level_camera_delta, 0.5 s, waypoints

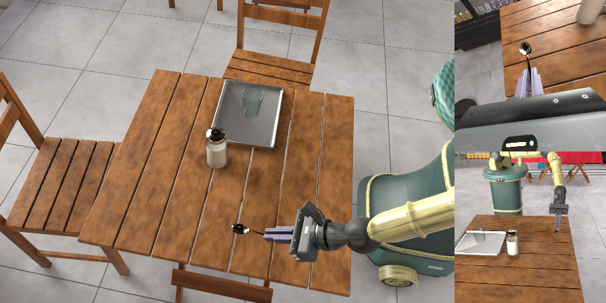R 104 877 381, -80 55 24, 29 -1 96, 6. Camera 944, 0 81 58, 100 0 0

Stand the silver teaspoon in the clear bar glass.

R520474574452529505494
